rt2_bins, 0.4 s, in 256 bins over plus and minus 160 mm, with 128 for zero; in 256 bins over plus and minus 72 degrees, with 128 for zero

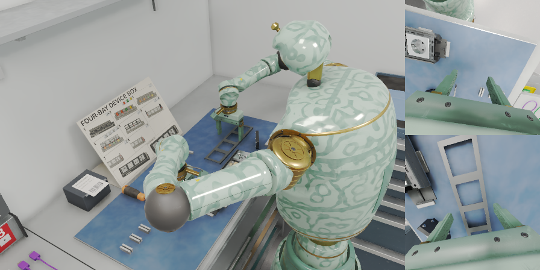R 465 -204 56, 0 0 -100, 100 -4 0, 92. L 381 288 126, 0 0 -100, 2 100 0, 67. Base. Camera -121 884 904, 46 -69 -56, -86 -51 -8

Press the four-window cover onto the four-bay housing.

0 128 128 107 128 128 128 42 128 128 128 128 128 128 100 128 128 128
